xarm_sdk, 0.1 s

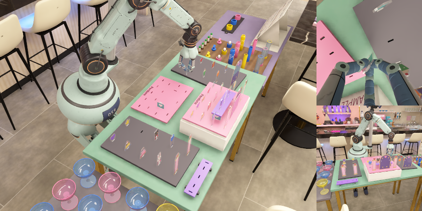R 298 358 76, 0 0 -100, 88 48 0, 0, tips 0 -9 146, 4 4 145, -5 4 145. Base. Camera 786 -832 1019, -35 63 -69, 87 50 1
arm.set_servo_cartesian([297.8, 357.6, 75.9, 180.0, 0.3, 118.6])
arm.set_gripper_position(0)
arm.move_thumb(0.0, -9.3, 145.5)
arm.move_index(4.4, 4.2, 145.3)
arm.move_middle(-5.5, 4.2, 144.7)
base.move(0.0, 0.0, 0.0)

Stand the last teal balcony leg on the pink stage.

arm.set_servo_cartesian([297.0, 338.3, 76.2, 180.3, 0.5, 127.9])
arm.set_gripper_position(224)
arm.move_thumb(0.0, 19.3, 125.1)
arm.move_index(-27.0, -15.8, 112.8)
arm.move_middle(26.1, -15.6, 113.3)
base.move(0.0, -0.1, 0.0)
